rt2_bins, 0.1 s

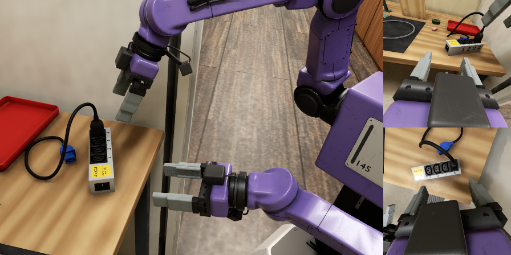R 526 -467 146, 36 -19 -91, -47 -88 0, 94. L 555 -274 75, 60 -78 -17, -80 -60 0, 68. Camera 828 43 536, -57 -55 -61, -74 66 9

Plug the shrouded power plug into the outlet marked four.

1 128 128 128 128 128 128 0 128 128 128 128 128 128 71
